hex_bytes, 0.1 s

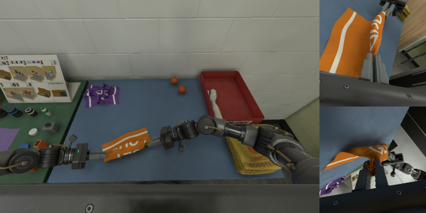R -48 641 234, -90 41 -16, -3 -41 -91, 10. L -267 641 177, 90 41 16, 33 -41 -85, 4. Base. Head 0 54. Camera 1510, 0 81 58, 100 0 0

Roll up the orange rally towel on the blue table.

7F87FA8098017FDA8DF288017F88017EF802577F0E800800800800800
